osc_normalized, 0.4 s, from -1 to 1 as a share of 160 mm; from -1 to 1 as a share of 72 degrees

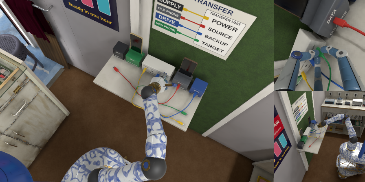R 679 -37 43, 74 -4 -67, -67 2 -74, 11, tips 0 -9 141, 16 3 145, -16 2 145. Base. Camera 127 -157 1089, 37 19 -91, 48 -88 1

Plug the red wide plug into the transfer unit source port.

[-0.055, 0.010, 0.038, 0.004, 0.000, 0.007, 0.82, 0.000, 0.000, 0.000, 0.008, 0.004, 0.001, 0.000, 0.000, 0.000, 0.000, 0.000, 0.000]
